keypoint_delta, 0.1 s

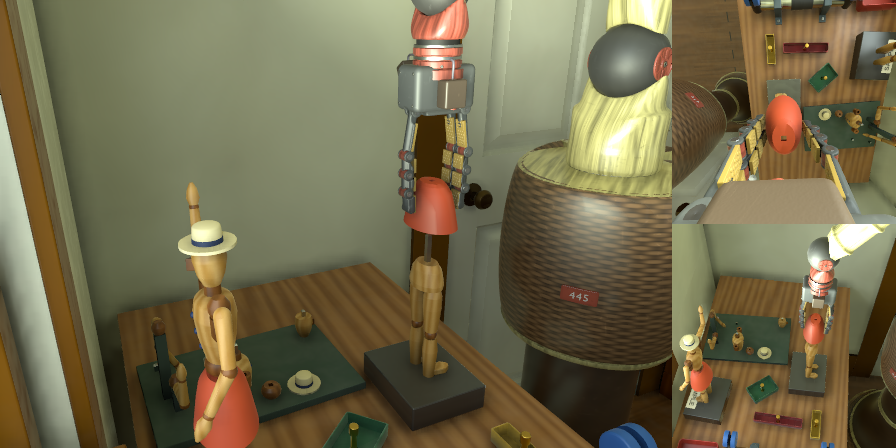R 132 245 748, 0 100 -1, -91 0 -41, 58. Base. Camera 577, 0 36 93, 100 1 0

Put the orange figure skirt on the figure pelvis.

R499509499493501497508501504 B500500500
